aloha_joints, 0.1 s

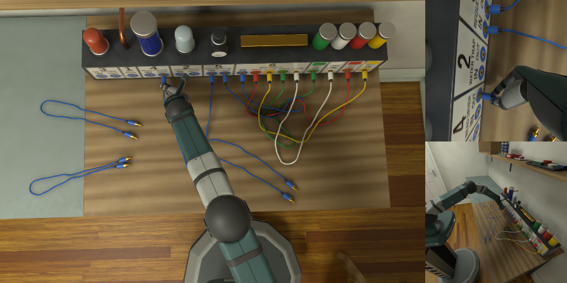R joints -35 65 66 21 148, 674 444 51, 49 74 -46, -1 -52 -85, 0, tips 10 42 123, 16 58 127, 6 44 65. Torso joints 710. Base. Camera 366 235 1276, 13 2 -99, 19 -98 1
[-0.618, 1.137, 1.146, 0.364, 2.586, 0.00, 0.010, 0.042, 0.123, 0.016, 0.058, 0.127, 0.006, 0.044, 0.065, 0.710, 0.000, 0.000, 0.000]

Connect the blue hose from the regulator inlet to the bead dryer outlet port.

[-0.620, 1.115, 1.199, 0.302, 2.579, 0.00, 0.015, 0.037, 0.123, 0.017, 0.056, 0.125, 0.006, 0.044, 0.070, 0.710, 0.000, 0.000, -0.001]
